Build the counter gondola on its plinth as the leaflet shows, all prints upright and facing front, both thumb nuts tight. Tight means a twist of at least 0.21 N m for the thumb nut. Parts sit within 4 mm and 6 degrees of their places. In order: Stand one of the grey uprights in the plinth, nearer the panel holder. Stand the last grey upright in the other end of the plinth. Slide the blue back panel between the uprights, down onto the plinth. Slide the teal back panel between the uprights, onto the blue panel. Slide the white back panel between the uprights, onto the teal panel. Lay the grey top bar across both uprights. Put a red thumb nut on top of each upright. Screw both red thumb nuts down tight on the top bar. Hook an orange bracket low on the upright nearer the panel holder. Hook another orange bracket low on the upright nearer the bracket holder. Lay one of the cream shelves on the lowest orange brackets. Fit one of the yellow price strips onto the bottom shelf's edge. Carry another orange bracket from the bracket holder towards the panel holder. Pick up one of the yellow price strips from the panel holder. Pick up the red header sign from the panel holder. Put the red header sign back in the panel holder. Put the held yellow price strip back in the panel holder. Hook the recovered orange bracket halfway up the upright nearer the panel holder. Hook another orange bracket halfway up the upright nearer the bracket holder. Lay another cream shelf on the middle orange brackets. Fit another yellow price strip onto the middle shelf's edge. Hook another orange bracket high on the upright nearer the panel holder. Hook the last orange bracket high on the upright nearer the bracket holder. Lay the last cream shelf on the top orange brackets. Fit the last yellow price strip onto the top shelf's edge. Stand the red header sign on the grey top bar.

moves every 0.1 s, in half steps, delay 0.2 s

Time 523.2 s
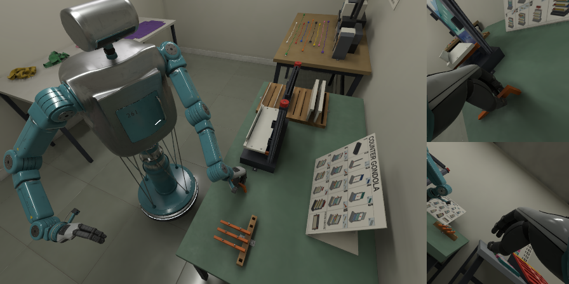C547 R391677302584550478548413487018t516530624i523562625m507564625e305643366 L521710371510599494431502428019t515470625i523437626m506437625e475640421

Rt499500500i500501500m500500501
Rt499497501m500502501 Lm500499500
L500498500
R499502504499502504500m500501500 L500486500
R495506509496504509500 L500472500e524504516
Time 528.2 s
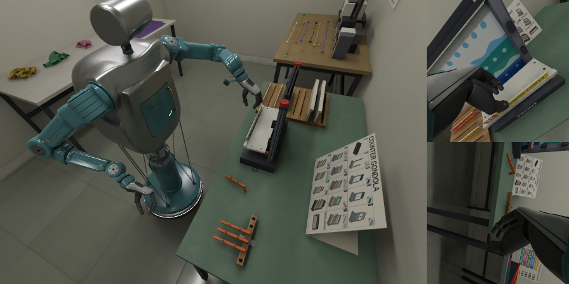C547 R423702338510567426599500513018t515531624i524563625m506563625e331636378 L541654461500600500407501537026t515474624i523432626m506432625e496620539

B508514579
B508514578
B509513576
B508512573
B507512570
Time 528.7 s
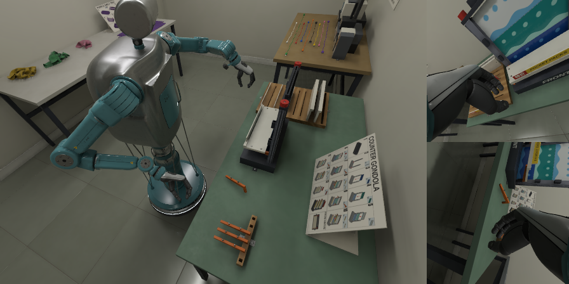C547 R465702358533567433589500545018t515531624i524563625m506563625e361636366 L536654513501600500400501505026t515474624i523432626m506432625e470620569

B507511565
B507510559
B506509552
B505508545
B504507537
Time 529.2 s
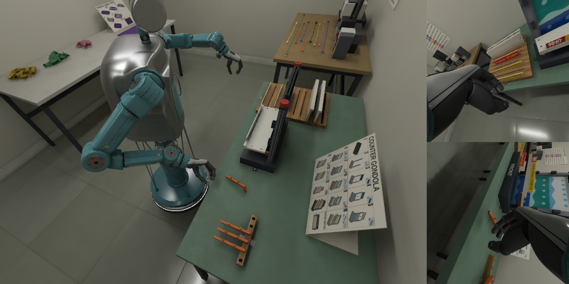C547 R487702377547567442578500563018t515531624i524563625m506563625e388636363 L523654543500600500401500483026t515474624i523432626m506432625e444620587

B503505529
B502503520
B502501511
hold
hold
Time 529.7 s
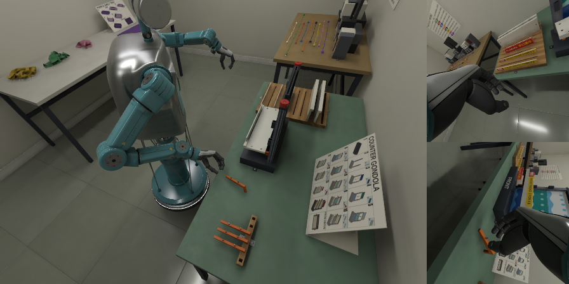C547 R496702388552567447571500570018t515531624i524563625m506563625e398636363 L515654557501600500404500474026t515474624i523432626m506432625e432620592

hold
hold
hold
R508498495
R519496488
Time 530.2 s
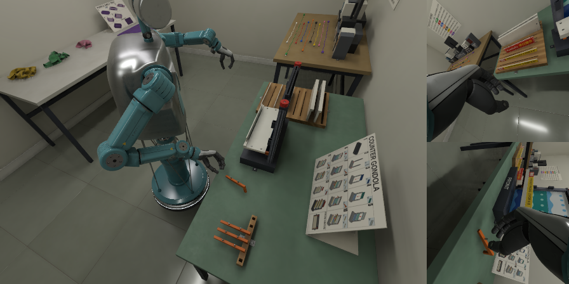C547 R496702388552567447571500570018t515531624i524563625m506563625e399636363 L515654557500600500404500474026t515474624i523432626m506432625e432620592

R538494478
R553492469
R562492461
R562494461500502500500
R553502467
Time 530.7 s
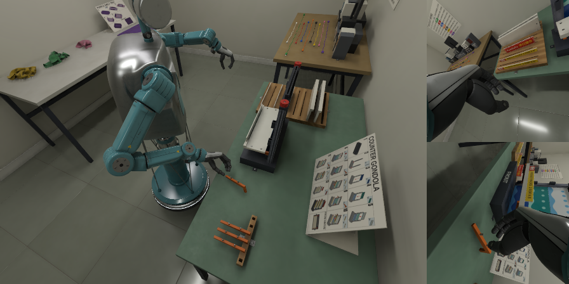C547 R509700381552567447571500570018t515531624i524563625m506563625e409637355 L516654557500600500404500474026t515474624i523432626m506432625e432620592

R540508473
R525508480
R515506489
R507504494
hold
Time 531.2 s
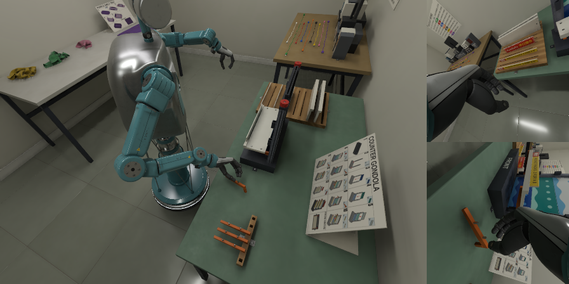C547 R517702375552567447572500570018t515531624i524563625m506563625e418638350 L516654557500600500404500474026t515474624i523432626m506432625e432620592

hold
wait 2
R507508494499500502500
R513518488499502502500
R520528480
R524532475
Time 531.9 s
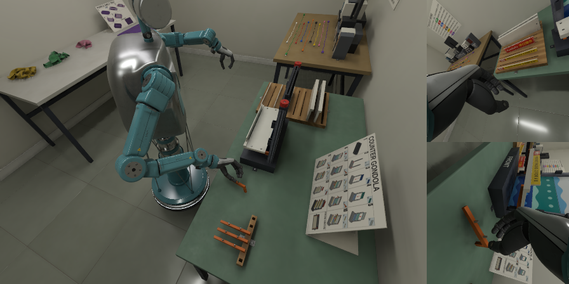C547 R518704374551567446572500569018t515531624i524563625m506563625e420639350 L515654557500600500404500474026t515474624i523432626m506432625e432620592

R519526479
R511516487
R505508493
hold
hold
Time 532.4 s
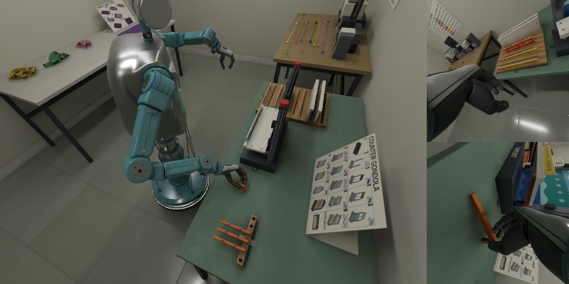C547 R522709369551567446572500569018t515531624i524563625m506563625e423642351 L515654557500600500404500474026t515474624i523432626m506432625e432620592

hold
Rt500505500i500496500m500495500
hold
Ri500496500m500495500
Rt500504500i500496500m500495500
Rt500504500i500496500m500495500
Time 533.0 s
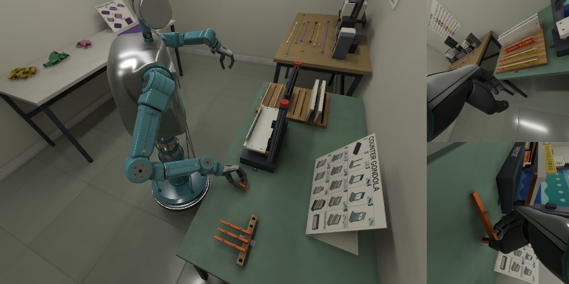C547 R522709369551567446572500569009t515535624i524559625m506559625e423642351 L515654557500600500404500474026t515474624i523432626m506432625e432620592

Rt500499500i500495500m500500499
Rt500504498i500499499m500498498
Rt501512496i499496498m500495497
Rt502519493i498494497m499492496
Rt502519493i498493497m499491496
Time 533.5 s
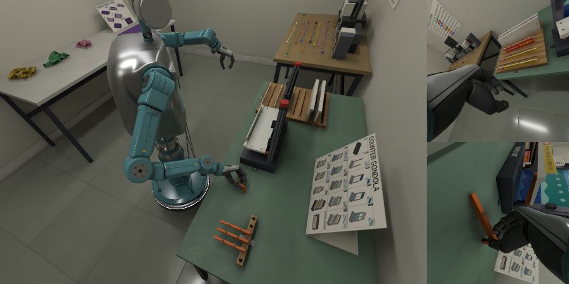C547 R522709369551567446572500569006t515535624i524557625m507557625e423642351 L516654557500600500404500474026t515474624i523432626m506432625e432620592

Ri498492497
Rt502517494
R502494501
R502486501
R500478500
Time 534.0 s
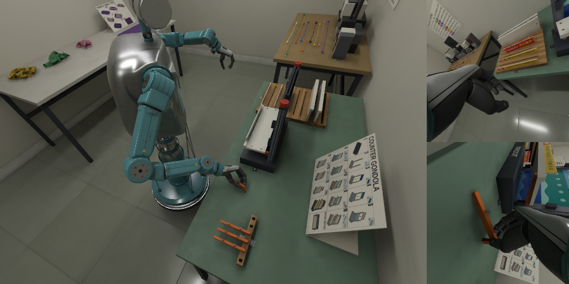C547 R523709369551567446572500569005t515537624i523557625m506556625e423641351 L515654557500600500404500474026t515474624i523432626m506432625e432620592

R500470500
R500470500
R500478500
R500486500
hold
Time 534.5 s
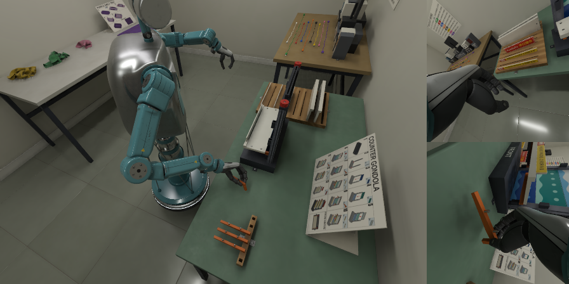C547 R523703369551567446572500569005t515537624i523557625m506556625e424637347 L515654557500600500404500474026t515474624i523432626m506432625e432620592

hold
hold
R503490508500498500500
R508478518502494501500
R512458535504490501500
R519440552506486502500e546462464
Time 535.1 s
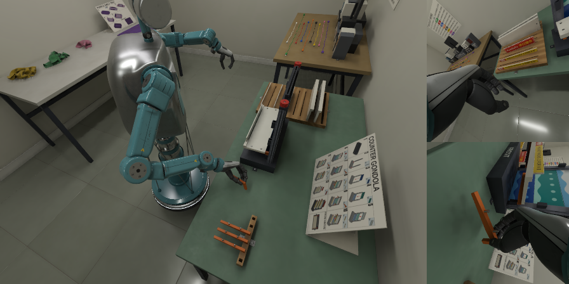C547 R523700371552567448571500571005t515537624i523557625m506556625e425635346 L515654557500600500404500474026t515474624i523432626m506432625e432620592

R526432568507484503500e563462464
R531432576507484503500e573470472
R533434581508486501500e579482483
R536438584508488501500
R537442587507488503500
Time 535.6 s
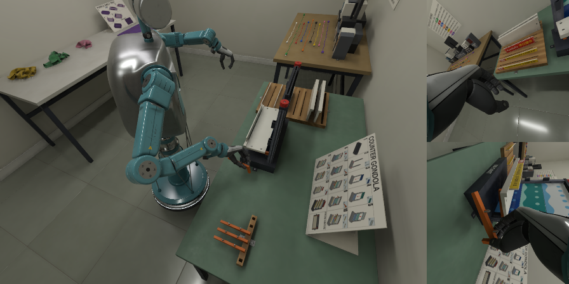C547 R529684387556571458562498579005t515537624i523557625m506556625e442627338 L516654557500600500404500473026t515474624i523432626m506432625e432620592

R541446588507490503500
R541452588508490501500
R542454591508490501500t501516494m499492497
R546456592508492501500
R547458595508492501500
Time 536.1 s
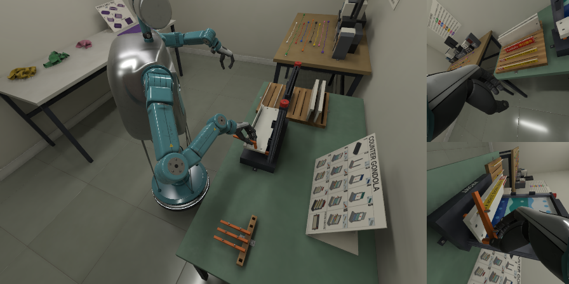C547 R539670411559574468554493584005t515537624i523557625m506556625e463635346 L516654557500600500404500473026t515474624i523432626m506432625e432620592

R547460595510492502500
R547462595510492502500
R549464596508492501500
R549468596508494501500
R550470594510494502500
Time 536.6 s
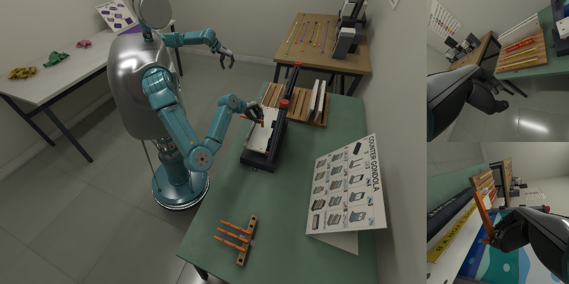C547 R552659440559578478548488587005t515537624i523557625m506556625e483648368 L515654557500600500404500473026t515474624i523432626m506432625e432620592

R552474595511492500500
R554476593511492500500
R557480592511492500500
R559486587511492500500
R558492578511490500500
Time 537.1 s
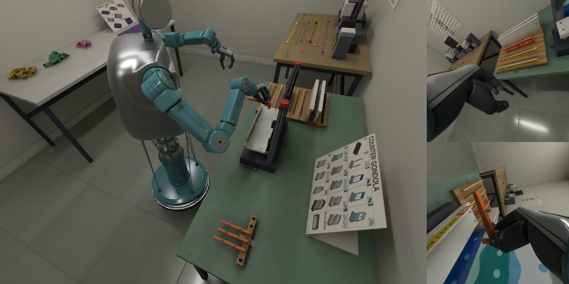C547 R566653466559580488543481588005t515537624i523557625m506556625e498647392 L516654557500600500404500473026t515474624i523432626m506432625e432620592

R556500560511488500500
R553508540511488500500
R551514511511490498500
R545516489513494494500
R533514481511498494500t500516494
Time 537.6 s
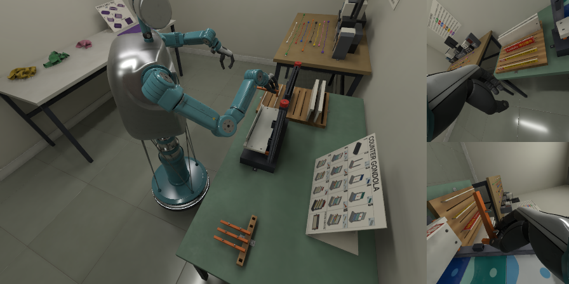C547 R579653481559581500535475590005t515537624i523557625m506556625e504642404 L516654557500600500404500473026t515474624i523432626m506432625e432620592

R521510484508500497500
R511504489
hold
hold
hold
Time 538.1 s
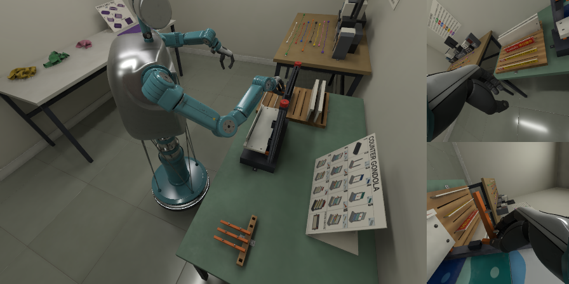C547 R586655478561579506533468589005t514537624i523557625m506556625e504642401 L516654557500600500404500474026t515474624i523432626m506432625e432620592

hold
R502500501503500499500
R503500499504502495500
R503502499
R503502499501502496500
R507504498
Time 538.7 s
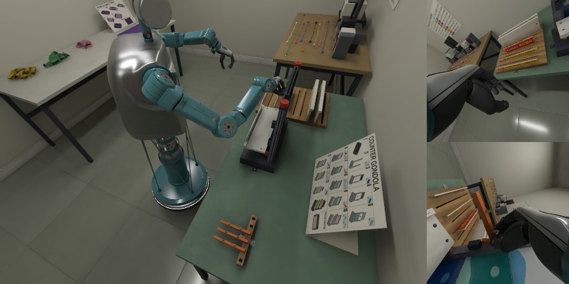C547 R586655478563578507533466588005t514537624i523557625m506556625e503643401 L516654557500600500404500474026t515474624i523432626m506432625e432620592

R508506497
R506508496
R503508497
R499506497
R497504497
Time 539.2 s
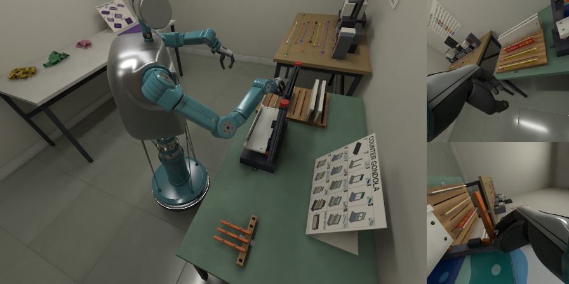C547 R588657477564577507533465588005t514537624i523557625m506556625e503644401 L515654557500600500404500474026t515474624i523432626m506432625e432620592

R500502496497500501500
R501500498494500504500
R505498504486500510500
R508498512478502517500
R510498514472502522500
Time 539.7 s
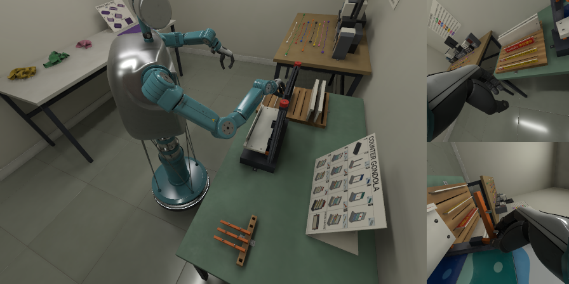C547 R587657477561579503534470589005t514537624i523557625m506556625e504642402 L515654557500600500404500474026t515474624i523432626m506432625e432620592

R510500514471500521500
R508500514475500516500
R505500510482500513500
R502504505493500508500
R501506503500500504500
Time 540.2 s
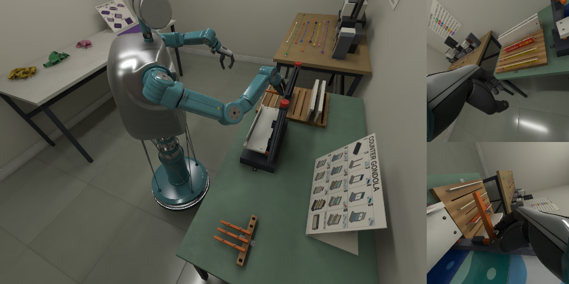C547 R589658479549586485537496593005t514537624i523557625m506556625e511631413 L515654557500600500404500473026t515474624i523432626m506432625e432620592

R502506501
hold
hold
R501506498503500499500
R501514498
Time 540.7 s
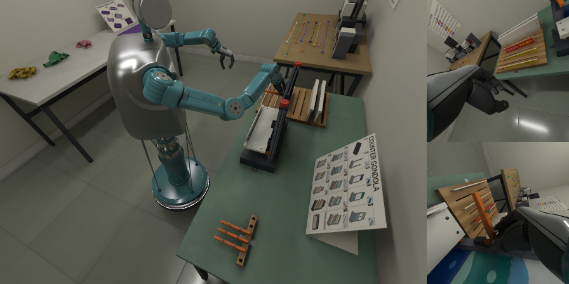C547 R589659480546587484537498593005t514537624i523557625m506556625e511630414 L515654557500600500404500474026t515474624i523432626m506432625e432620592

R501518498502500501500
R500520500501500503500
R500518500
R500514500
hold
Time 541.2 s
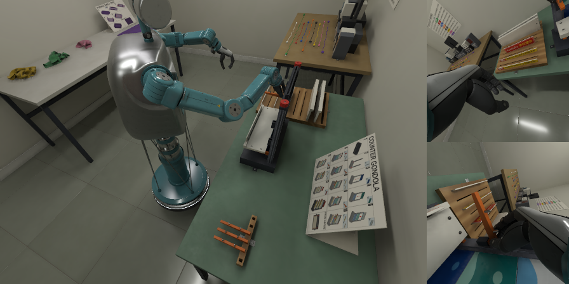C547 R589663480546588485537497593005t514537624i523557625m506556625e511632414 L515654557500600500404500474026t515474624i523432626m506432625e432620592

hold
R500500500502500501500
hold
Rt500512496i499493498m500493497
Rt500504499i500498499m500498499
